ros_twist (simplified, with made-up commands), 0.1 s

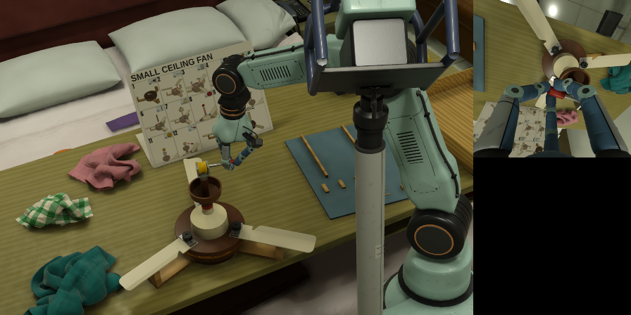R 377 306 279, 2 7 -100, 26 96 7, 10, tips 0 -11 144, 11 5 146, -14 6 146. Base. Camera -707 728 1290, 70 -28 -65, -42 -91 -6

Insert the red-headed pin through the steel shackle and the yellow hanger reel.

twist: {linear: {x: 0.001, y: 0.015, z: -0.001}, angular: {x: 0.00, y: 0.00, z: 0.00}}
gripper: {position: 0.000}
thumb: {thumb_x: 0.000, thumb_y: 0.000, thumb_z: 0.000}
index: {index_x: 0.000, index_y: 0.000, index_z: 0.000}
middle: {middle_x: 0.000, middle_y: 0.000, middle_z: 0.000}
cmd_vel: {linear: {x: 0.000, y: 0.000}, angular: {z: 0.00}}
